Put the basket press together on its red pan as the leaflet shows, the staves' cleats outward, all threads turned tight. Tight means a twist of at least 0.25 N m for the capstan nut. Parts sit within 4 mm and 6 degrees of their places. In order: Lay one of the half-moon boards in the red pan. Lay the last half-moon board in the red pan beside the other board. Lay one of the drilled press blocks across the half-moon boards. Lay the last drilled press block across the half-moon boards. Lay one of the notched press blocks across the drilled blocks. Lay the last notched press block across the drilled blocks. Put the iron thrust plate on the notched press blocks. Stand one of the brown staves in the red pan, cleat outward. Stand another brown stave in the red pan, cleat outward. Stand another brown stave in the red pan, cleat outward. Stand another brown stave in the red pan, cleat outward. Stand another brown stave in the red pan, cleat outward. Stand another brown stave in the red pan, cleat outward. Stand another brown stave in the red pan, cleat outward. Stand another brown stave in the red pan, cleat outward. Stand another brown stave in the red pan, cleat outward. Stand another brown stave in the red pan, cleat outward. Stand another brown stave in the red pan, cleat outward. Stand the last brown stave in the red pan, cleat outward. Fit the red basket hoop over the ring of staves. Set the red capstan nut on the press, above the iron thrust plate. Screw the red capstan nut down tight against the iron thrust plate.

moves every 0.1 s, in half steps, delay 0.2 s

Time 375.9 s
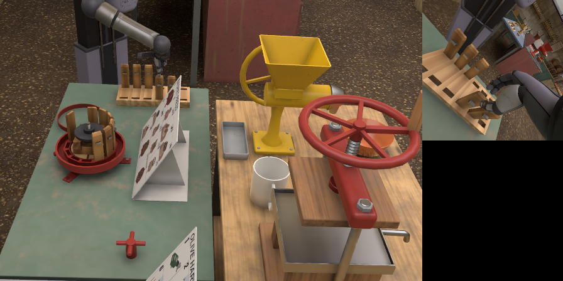C537 R460766714500600500495500600024t513521605i520558605m505558605r492534556e398692704

hold
hold
R500514503t500503500i500499500m500499500
R500528503t500505499m500498500r500500498
R500542503500502500500t500502500m500499500r500500499
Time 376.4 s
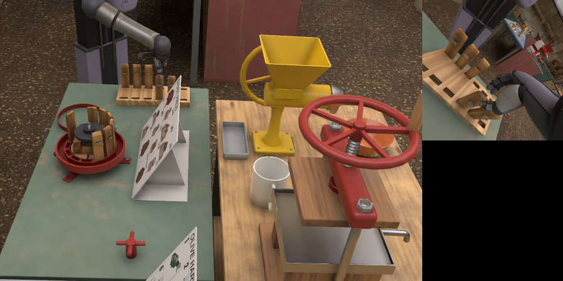C537 R460766714500600500495500600023t513521605i520558605m505558605r492534556e398693704

R501542501t500503499i500498499m500498499r500500499
R500530500t500500501i500497500m500498500r500500501
Rt500502500i500499500
R500504503m500499500r500500499
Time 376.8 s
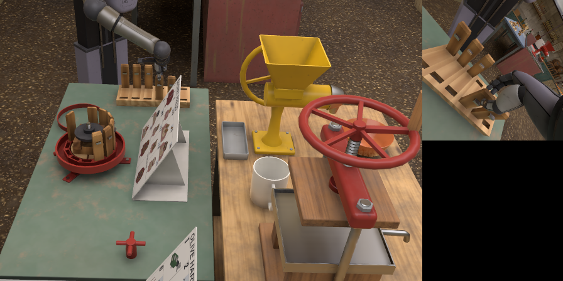C537 R460773713500600500496500600018t513525604i520555605m505555605r492534555e400696704

Rt500504500i500496500m500495500r500500501
Rt500504500
Rt500504500r500500501
Rt500505500i500496500m500495500
